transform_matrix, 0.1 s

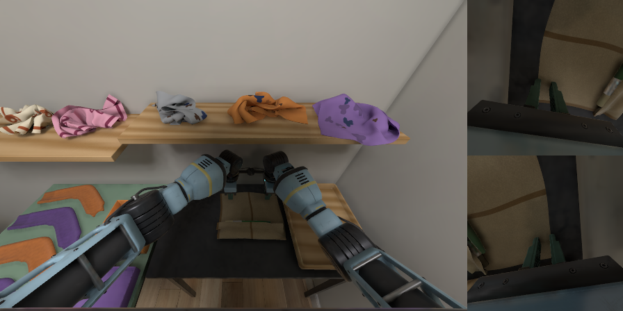R 574 -151 13, 0 0 -100, 100 -2 0, 19. L 574 14 15, -1 1 -100, -100 -1 1, 19. Base. Head 0 42. Camera 165 0 621, 74 0 -67, 0 -100 0
right matrix: 0.018 1.000 -0.003 0.574 1.000 -0.018 0.005 -0.151 0.005 -0.003 -1.000 0.013; gripper: 0.019
left matrix: 0.010 -1.000 -0.007 0.574 -1.000 -0.010 0.008 0.014 -0.008 0.007 -1.000 0.015; gripper: 0.019
base: 0.000 0.000 0.000
head: 0.001 0.733

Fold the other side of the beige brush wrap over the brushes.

right matrix: 0.018 1.000 -0.005 0.574 1.000 -0.018 0.004 -0.151 0.004 -0.005 -1.000 0.009
left matrix: 0.010 -1.000 -0.007 0.574 -1.000 -0.010 0.008 0.014 -0.008 0.007 -1.000 0.011
